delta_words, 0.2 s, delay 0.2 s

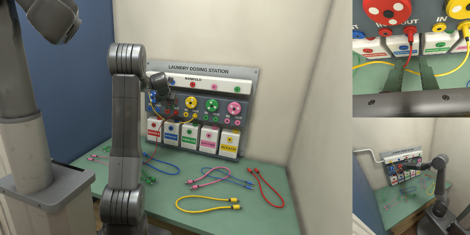R -22 341 1081, 22 78 59, 94 0 -35, 25. Base. Camera 663, 1 35 94, 100 -4 0

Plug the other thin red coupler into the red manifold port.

R left 23 up 37 near 62 tipaway 0
